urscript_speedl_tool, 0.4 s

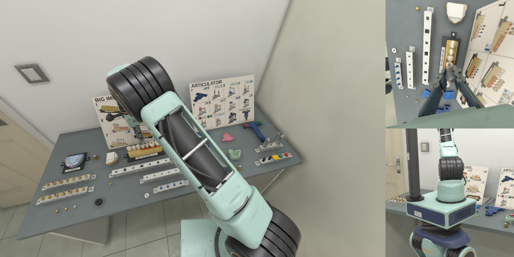R -270 604 487, 0 100 -1, -62 1 78, 16. Base. Camera 741, 0 74 67, 100 0 0

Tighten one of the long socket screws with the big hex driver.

speedl(in_tool([0.001, 0.003, -0.001, 0.01, 0.01, -2.01]), a=5)
rq_move(254)
set_base([0.000, 0.000, 0.000])
